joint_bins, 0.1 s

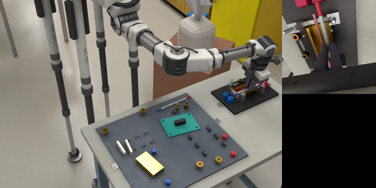R joints 17 91 -91 84 98 -91 -8, 744 253 48, -11 2 -99, 96 -25 -11, 7. Torso joints 670. Base. Camera 1258 -885 1038, -54 52 -66, 70 72 0

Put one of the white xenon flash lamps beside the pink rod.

128 127 128 128 127 128 128 16 128 128 128 128
